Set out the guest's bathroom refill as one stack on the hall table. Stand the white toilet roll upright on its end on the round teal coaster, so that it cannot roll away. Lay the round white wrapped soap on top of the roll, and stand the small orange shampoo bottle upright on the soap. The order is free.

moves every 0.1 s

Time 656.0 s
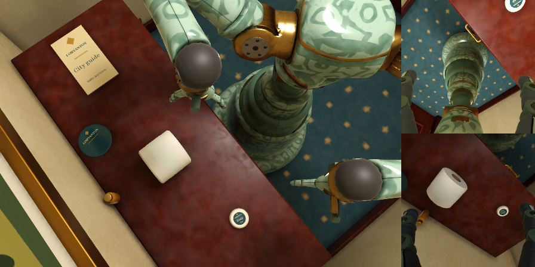C578 R496653300500600500599500488083t500451596i500549597e476623359 L557669261500600500401500512083t500550596i500451597e619637271

R501499501 L501499501
Rt500498499i500502499
Rt500491495i500509495
Rt500483489i500517489
Rt500480485i500521485
Rt500485487i500517486
Ri500510491
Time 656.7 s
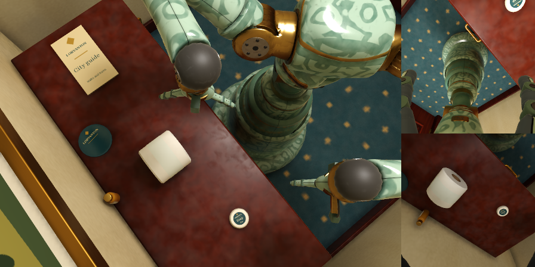C578 R496653300500600500599500488083t500430583i500569584e476623359 L557669261500600500401500512083t500550596i500451597e618637271

hold
Rt500497497
Ri500500499
R499503500t500501500
R496508497500501500500t500507507i500492508
R491515493502504499500t500504503i500497502
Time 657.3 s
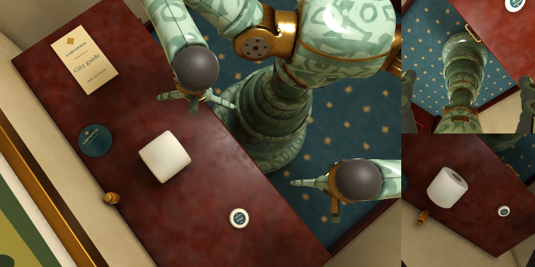C578 R495655299500600500599500487083t500430582i500569584e475624358 L557669261500600500401500512083t500550596i500451597e618637271

R486524490505508497500t500506505i500492507
R483528488507512496500t500515510i500477513
R482529487508514496500t500501501i500502498
R482529486509515495500t500509505i500487506
R482530487509515495500t500491493i500514490
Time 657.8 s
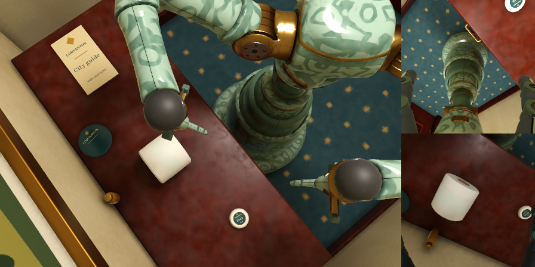C578 R486670292510599513594495465083t500439589i500558592e471627349 L557669261500600500401500512083t500550596i500451597e618637271

R482530487509515495500
R482529487509515495500e497505474
R482529487508515495500
R483529487508515496500
R483530488509515495500
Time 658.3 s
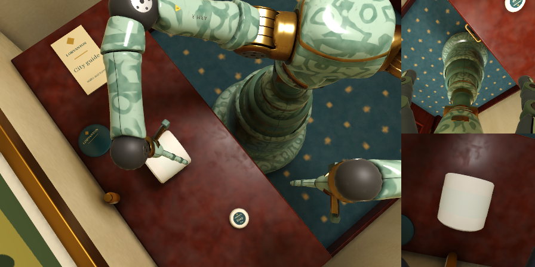C578 R475687285524594525579495439083t500432584i500568585e468632336 L557669261500600500401500512083t500550596i500451597e619637271

R483530488509515495500
R485531489508514496500
R487532490507512496500
R490528493505509497500
R495520497
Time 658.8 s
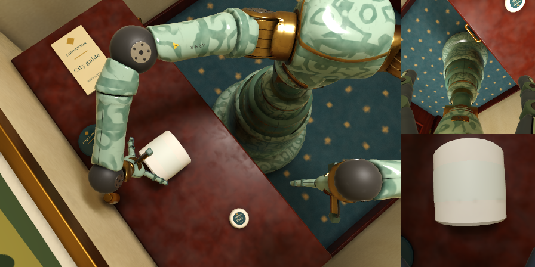C578 R467704278539587530562500422083t500432584i500568585e468641321 L557669261500600500401500512083t500550596i500451597e619637271

R499511500501501500500
hold
hold
hold
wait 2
R502498502
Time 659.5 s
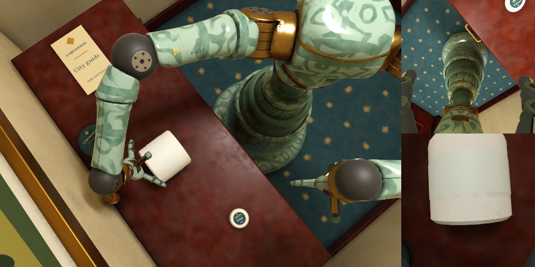C578 R467707278539587531561500421083t500432584i500568585e468643320 L557669261500600500401500512083t500550596i500451597e619637271

hold
R502498502
hold
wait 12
R505505503t500503502
R509512506e501500498
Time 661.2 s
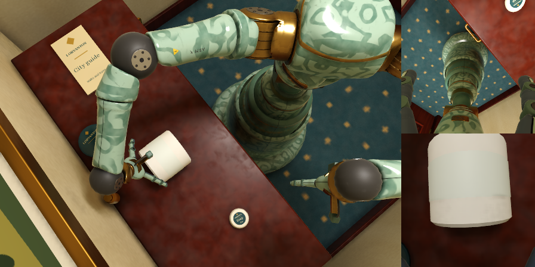C578 R467708279539587531561500421083t500432584i500568585e467643320 L557669261500600500401500512083t500550596i500451597e619637271

R511518508
R512522509
R511519508
R508513506i500503497
R505507504t500506505i500496504
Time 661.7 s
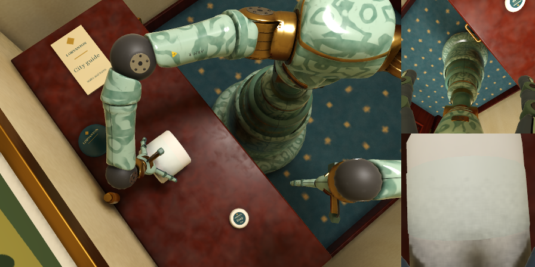C578 R472718282539587531561500421083t500435586i500569584e467645320 L557669261500600500401500512083t500550596i500451597e619637271

Rt500499500i500500499
Rt500499499i500499500
Ri500499500
Rt500502501i500499501
Rt500504503i500495503
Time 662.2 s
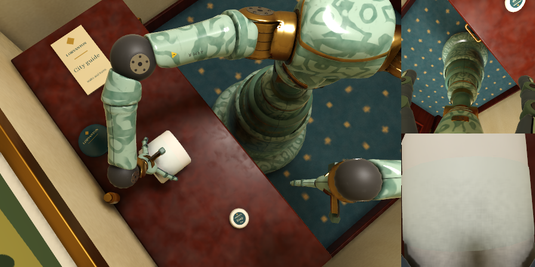C578 R473719282539587531561500421083t500436587i500566586e467645320 L557669261500600500401500512083t500550596i500451597e619637271

Rt500512508i500488508
Rt500511508
Rt500511507i500488508
Rt500505502i500488505
Rt500503501i500495502
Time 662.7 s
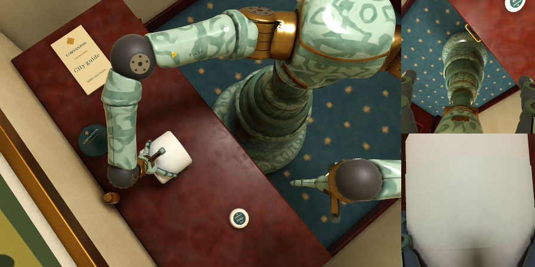C578 R473719282539587531561500421083t500446594i500555593e467645320 L557669261500600500401500512083t500550596i500451597e619637271

Rt500508503i500485505
Rt500517506i500477507
Rt500519506i500474507
R501498501t500519505i500474506
R501493502i500474506
R500487502i500474506
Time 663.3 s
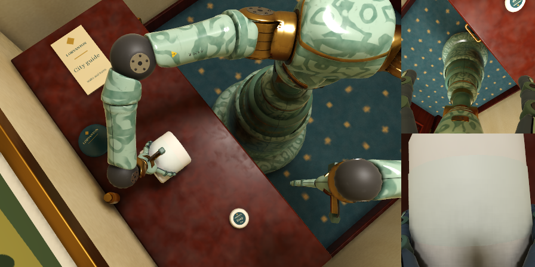C578 R473719282539587531561500421083t500450595i500553594e467645321 L557669261500600500401500512083t500550596i500451597e619637271

R496480503498500502500i500474506
R491476505496500505500
R488481508493500509500
R485489509490500513500e499489521
R485495508489500514500
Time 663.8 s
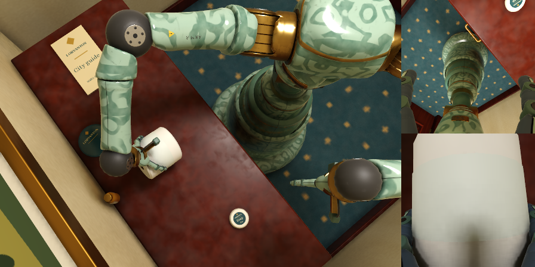C578 R467709285528594521561500421083t500452596i500550595e466640331 L557669261500600500401500512083t500550596i500451597e619637271

R486498508489500514500
R486499508489500514500
R486498508489500515500
R486499508489500515500
R486499508489500515500
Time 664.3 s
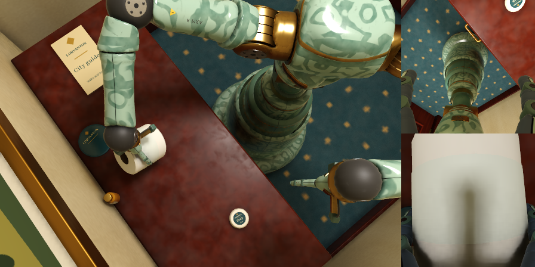C578 R458709288501600500561500421083t500452596i500549596e467634342 L557669261500600500401500512083t500550596i500451597e619637271

R486499508489500514500
R486499508489500514500
R485499508489501515500i500479504
R485499508489500515500
R486500508489500514500
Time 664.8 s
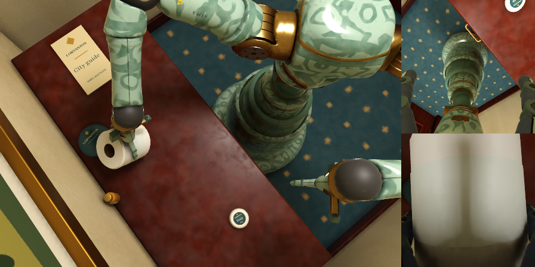C578 R449710291473594480561500421083t500452596i500549596e472626346 L557669261500600500401500512083t500550596i500451597e619637271

R486500508490500514500
R486500508490500514500i500481504
R486500508489500515500
R486500507488500515500
R485500507488500515500
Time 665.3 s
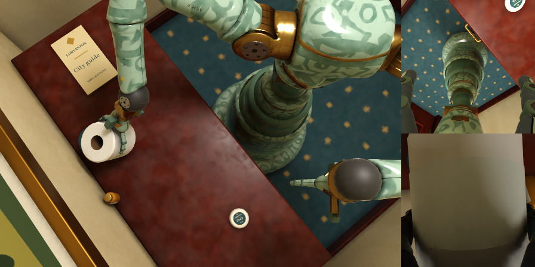C578 R440710295450578462561500421083t500452596i500549596e469632356 L557669261500600500401500512083t500550596i500451597e619637271

R485501507489500515500
R485502507489500515500i500482504
R483503508490500515500i500483504
R481504508491500513500
R485506507494499508500
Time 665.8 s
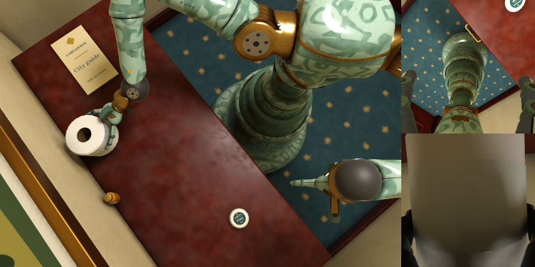C578 R430712298433553449560500420083t500453596i500549596e466644364 L557669261500600500401500512083t500550596i500451597e619637271

R491507505
R496504503
R499501502500500501500
R501499501
hold
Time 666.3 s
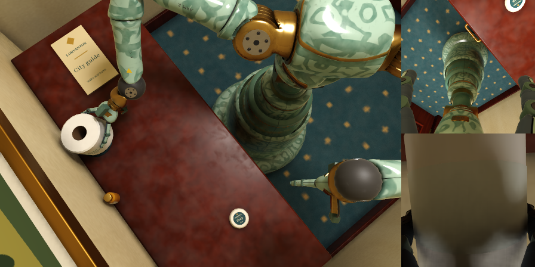C578 R427714300431550447561500421083t500453596i500549596e466646364 L557669261500600500401500512083t500550596i500451597e619637271

R501499501
R501501502498500502500
R501504502496500505500
R501506501494500507500
R502508501493500508500
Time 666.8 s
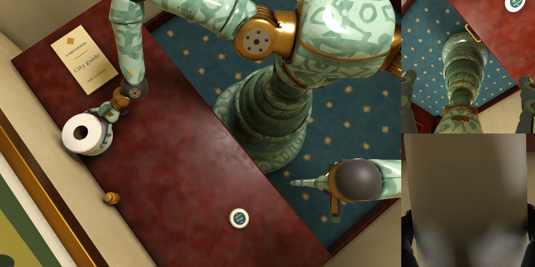C578 R427716300429544445561500421083t500453596i500549596e465649364 L557669261500600500401500512083t500550596i500451597e619637271

R502507501495500506500
R502505501
R501502501
R501500501
hold
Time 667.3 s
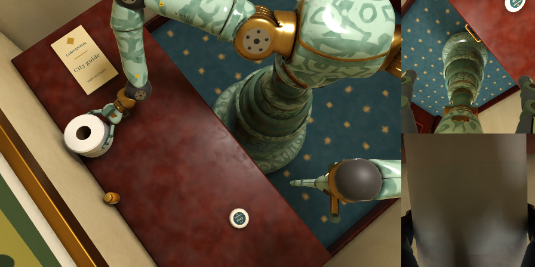C578 R427719300426537443561499421083t500453596i500549596e464653362 L557669261500600500401500512083t500550596i500451597e619637271

hold
Rt500510503i500488503
Rt500503501i500496501
Rt500499500i500501500
Rt500497500i500502500
Rt500495498i500504499
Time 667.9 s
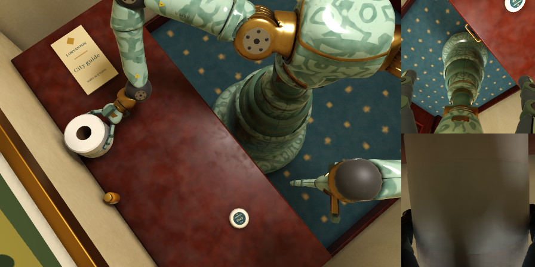C578 R427719300426537443561499421083t500449596i500553594e464653362 L557669261500600500401500512083t500550596i500451597e619637271

Rt500484490i500514491
Rt500481486i500517488
Rt500487490i500511491
Rt500496496i500504496
hold
R502499501t500501501
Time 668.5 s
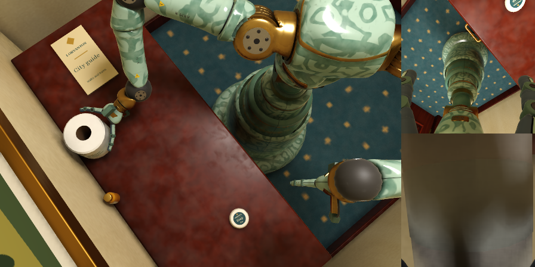C578 R427719300426537443561499421083t500433584i500565586e464652362 L557669261500600500401500512083t500550596i500451597e619637271

R506497504i500501499
R511494509
R519490516
R525487520
R522488516
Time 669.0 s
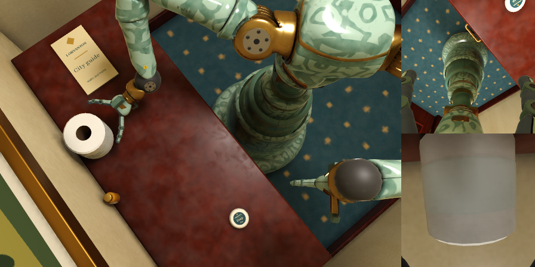C578 R435715306427537443561499421083t500433585i500565587e466647366 L557669261500600500401500512083t500550596i500451597e619637271

R514492511
R507496506
hold
hold
hold
hold
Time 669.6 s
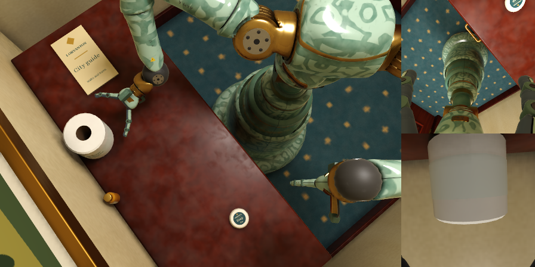C578 R438713308427537443561500421083t500433585i500565587e467645368 L557669261500600500401500512083t500550596i500451597e619637271

R506499497t500506505i500494505
R513499492500501499500t500512508i500488508
R524499483501502496500t500512508
R533499476503503493500t500512507i500488507
R537499473505504489500t500511505i500487504
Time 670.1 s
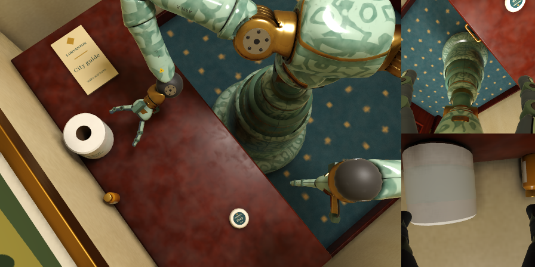C578 R450714300428544447558497419083t500448594i500552595e465648365 L557669261500600500401500512083t500550596i500451597e619637271

R539499472506506486500t500510503i500488503
R539499472506506484500t500507501i500492501
R539499472507506484500t500505500i500495500
R538499472507506484500t500503500i500497500
R538499472507507484500t500502500
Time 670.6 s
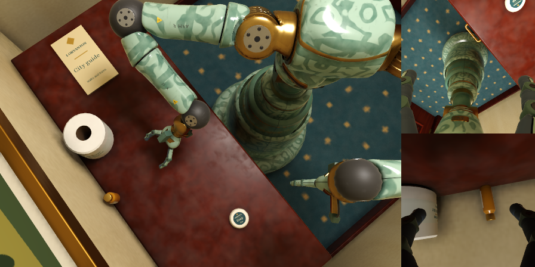C578 R471714284440570462546492412072t500458597i500541597e460663350 L557669261500600500401500512083t500550596i500451597e619637271

R538499472507507484500t500502500
R538500472507506484500t500503501i500492501
R538499472507506484500t500501500i500499500
R538499472506507484500t500505501i500492501e513518453
R537499472506507484500t500499499i500503499
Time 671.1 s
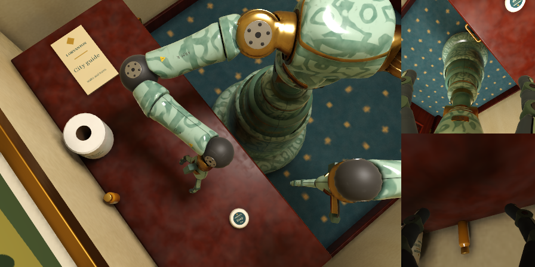C578 R492714268461590479532492406063t500462597i500536598e464677325 L557669261500600500401500512083t500550596i500451597e619637271

R537499472507507484500
R537500473507506484500i500505499
R537500472506506484500t500499500
R538501472506507484500e524503465
R538502472506506485500e525500467
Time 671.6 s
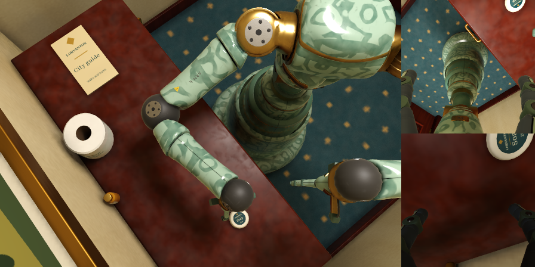C578 R513715252489599495518497402070t500459596i500540597e476682304 L557669261500600500401500512083t500550596i500451597e618637271

R536506473505505488500
R533510476503504491500
R522512484
R511512493501500499500
R504507499
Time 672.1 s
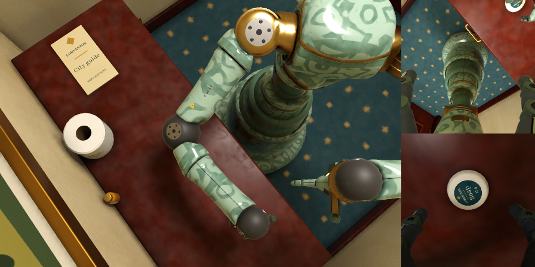C578 R525721243500600500514500401070t500459596i500540597e487686293 L557669261500600500401500512083t500550596i500451597e618637271

R501502501
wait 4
R500499501
hold
R500499501
hold
hold
R500505501
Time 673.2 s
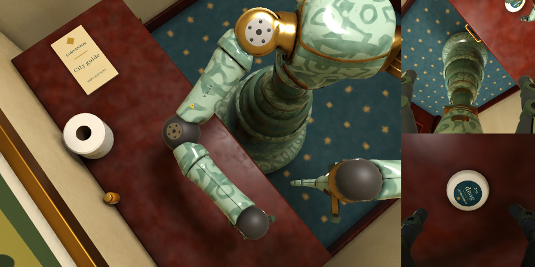C578 R525721243500600500514500401070t500459596i500540597e487686293 L557669261500600500401500512083t500550596i500451597e619637271

R500511501
R501517501
R501520501
R501517501
R500513501
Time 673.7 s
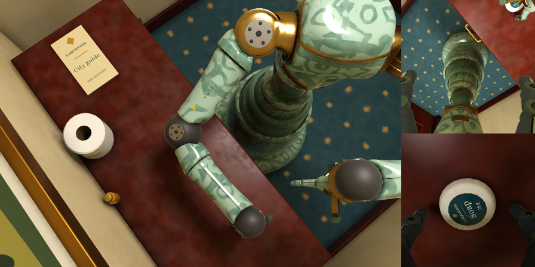C578 R525731243500600500514500401070t500459596i500540597e488690295 L557669261500600500401500512083t500550596i500451597e619637271

R500506501
R501501501
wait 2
Rt500507500i500494500
Rt500513500i500488500
Ri500488500
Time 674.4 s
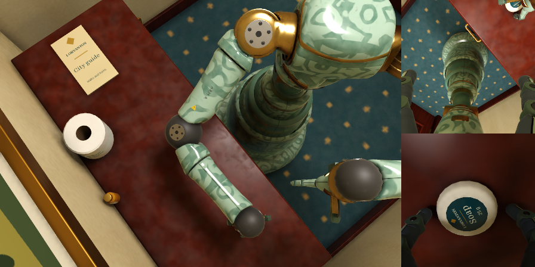C578 R525732243500600500514500401059t500465597i500535597e488690295 L557669261500600500401500512083t500550596i500451597e619637271

Ri500495500
Rt500502500i500499500
Rt500496501i500493500
Rt500501500i500485498
Rt500505500i500481497
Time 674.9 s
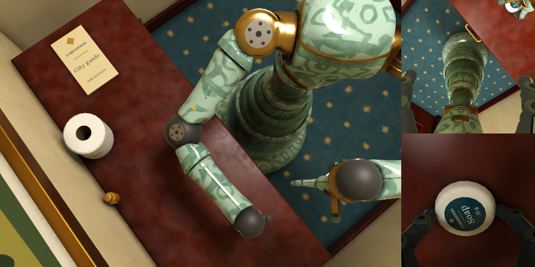C578 R525732243500600500514500401047t500468597i500526596e488690295 L557669261500600500401500512083t500550596i500451597e619637271

Rt500509499i500486498
R500493501t500516498i500484497
R499487502
R494481505i500483497
R486478509499501500500t500513498i500482496
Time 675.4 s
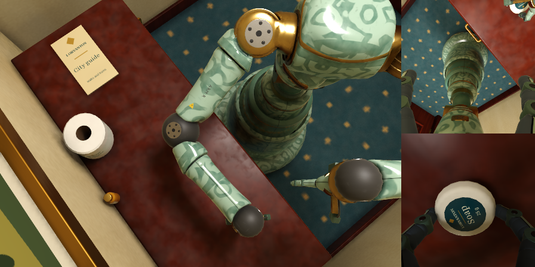C578 R522726244500600500514500401046t500469597i500526597e487688295 L557669261500600500401500512083t500550596i500451597e619637271

R473480516
R462485522
R457488525
R456488525e473485531
R457488525t500511499i500482496
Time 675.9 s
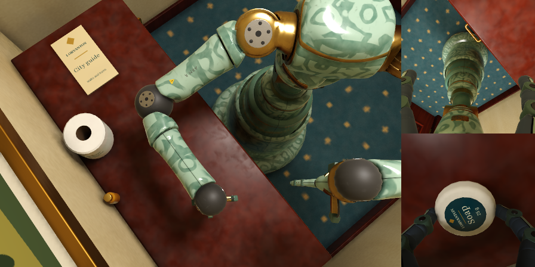C578 R500718256500600499513499401046t500469596i500526597e472682310 L557669261500600500401500512083t500550596i500451597e619637271

R457488525
R457488525
R456487524
R457487524
R457488525
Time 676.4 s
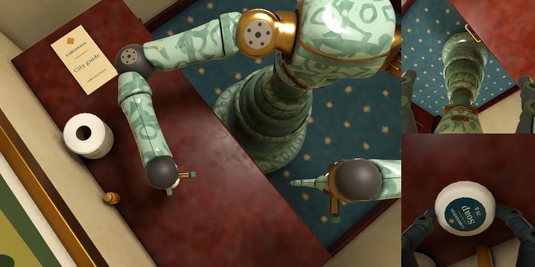C578 R476712269500600499513499401046t500469596i500526597e462673329 L557669261500600500401500512083t500550596i500451597e619637271

R457488525i500483496
R456487525
R456487524
R457488524
R457488525
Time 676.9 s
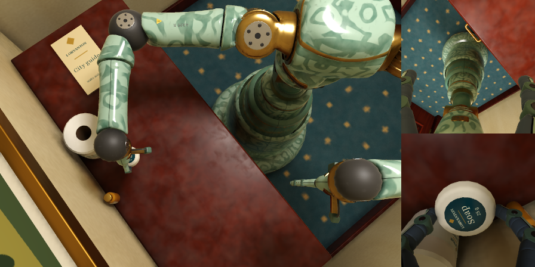C578 R451706282500600499513499401046t500469596i500526597e460664344 L557669261500600500401500512083t500550596i500451597e619637271

R457488525
R457488525
R458489524
R463492521
R470496518
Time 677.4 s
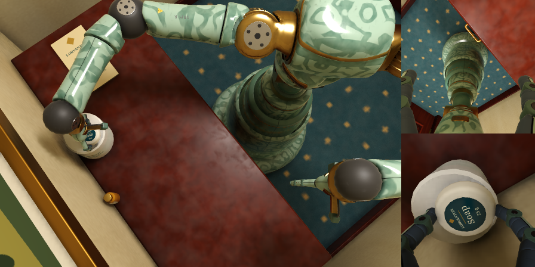C578 R428701294500600499513499401046t500469596i500526597e460660350 L557669261500600500401500512083t500550596i500451597e619637271

R480501513
R489504508
R496503504
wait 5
R502499501
hold
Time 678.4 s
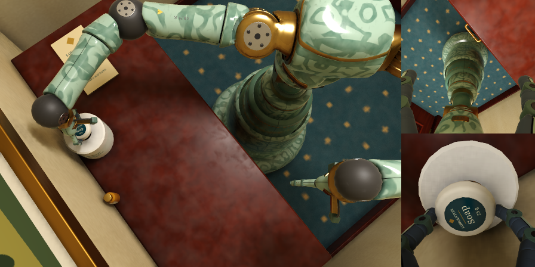C578 R423702297500600499513500401046t500469596i500526597e460660349 L557669261500600500401500512083t500550596i500451597e619637271

hold
R502503500
R502506499
R502507499
R502506500
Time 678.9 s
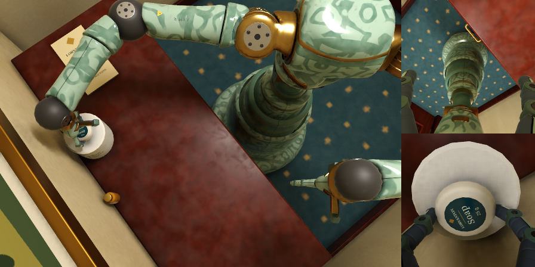C578 R424705296500600500513500401046t500469596i500526597e460661349 L557669261500600500401500512083t500550596i500451597e619637271

R502503501
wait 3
R501499501t500505500i500492499
Rt500501500i500500501
R501498501t500498500i500502500
Rt500496500i500504500
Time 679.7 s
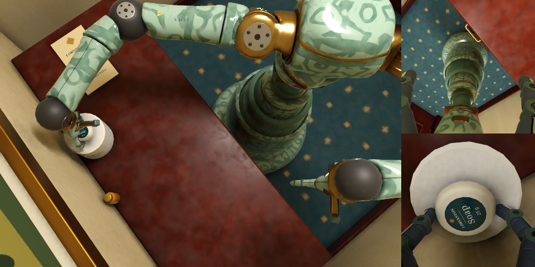C578 R424706296500600500513500401050t500467596i500528597e460661349 L557669261500600500401500512083t500550596i500451597e619637271

R501497501t500490500i500512500
R501496501t500489500i500514500
R502495501t500494500
R502493501i500505499
R501490501
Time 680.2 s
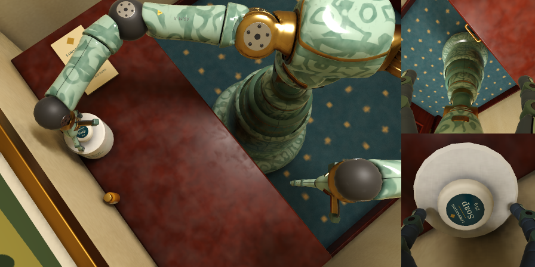C578 R424703296500600500513500401072t500458597i500541597e460661349 L557669261500600500401500512083t500550596i500451597e619637271

R501489501
R501490501
R501491501
R502492501
R502494501
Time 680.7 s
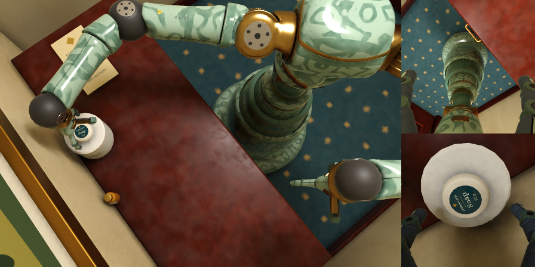C578 R424699296500600499513500401072t500458596i500541597e460661349 L557669261500600500401500512083t500550596i500451597e619637271

hold
hold
hold
R504499496t500505500i500495500
R506500489499498502500
R510501482497495506500i500495500
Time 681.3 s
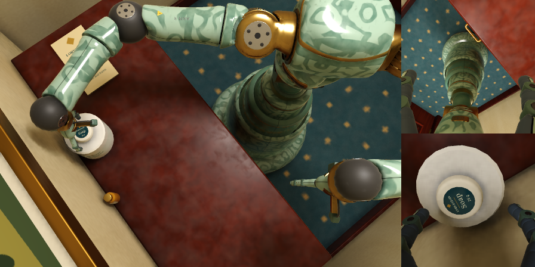C578 R424699295499600499514499401068t500460597i500539597e460661347 L557669261500600500401500512083t500550596i500451597e619637271

R512501476496492509500t500502500i500495500
R513501474495490511500t500502500i500495500
R513501474495489513500t500499500i500498500
R513501475495489513500t500504500i500491500
R513501474494489513500t500503500i500498500
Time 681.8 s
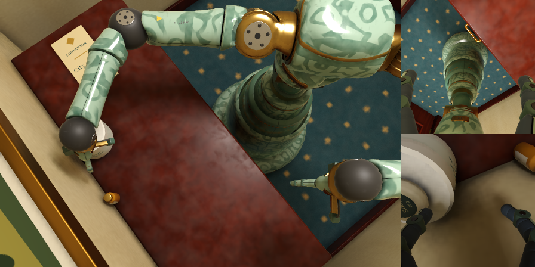C578 R430700281481598490531496405059t500463597i500533597e460663345 L557669261500600500401500512083t500550596i500451597e619637271

R513502474494489513500t500504500
R513503475495489513500i500498500
R513504475495489513500t500506500i500490499
R513505475495489512500t500501500i500501500
R513508476495489512500
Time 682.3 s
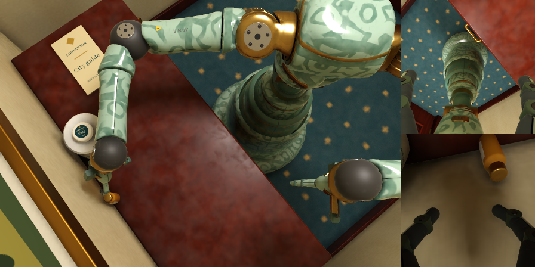C578 R437702264460588472553497415044t500470597i500525596e460667340 L557669261500600500401500512083t500550596i500451597e619637271

R511511478495490511500
R508511485497494507500e501505490
R505511492499498503500e501502491
R502505498499499501500e501504496
R501501501e500502498
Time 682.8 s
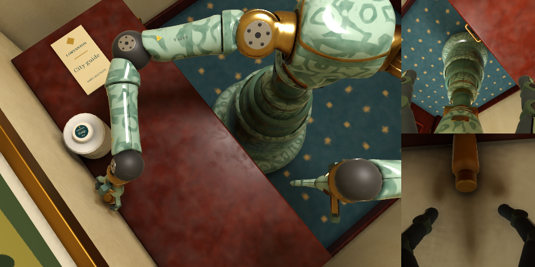C578 R440708257454581464562500421052t500468596i500531597e461670336 L557669261500600500401500512083t500550596i500451597e619637271

Re500500498
hold
R501500501
R501503501
R501508501
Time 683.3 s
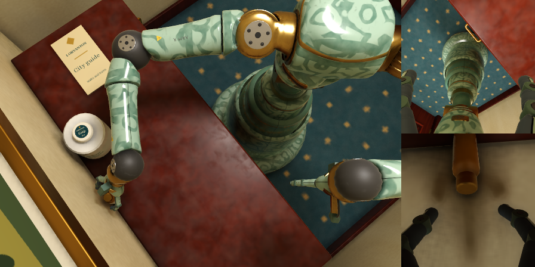C578 R440708257454581464562500421052t500468596i500531597e461670336 L557669261500600500401500512083t500550596i500451597e619637271

R501516501
R502523501
R501523501
R501519501
R501514501
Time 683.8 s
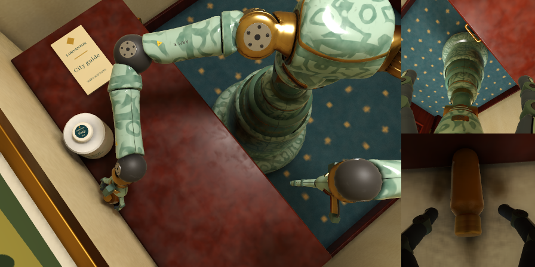C578 R440720257454581464562500421052t500468596i500531597e461673335 L557669261500600500401500512083t500550596i500451597e619637271

R501510501
hold
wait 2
R501499501
Rt500505500i500494500
Rt500511500i500488500
